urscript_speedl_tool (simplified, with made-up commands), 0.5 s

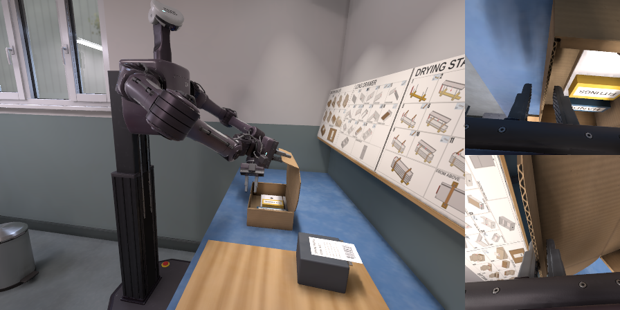R 221 198 840, 92 29 28, -31 95 5, 11. L 93 372 932, -9 82 -56, 99 0 -16, 30. Base. Camera 437, 1 22 98, 100 -3 0

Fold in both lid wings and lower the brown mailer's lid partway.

right: speedl(in_tool([0.001, -0.023, -0.079, -0.38, 0.01, 0.18]), a=5)
right: rq_move(172)
left: speedl(in_tool([0.044, 0.017, -0.159, 0.00, -0.08, 0.00]), a=5)
left: rq_move(170)
set_base([0.000, 0.000, 0.000])
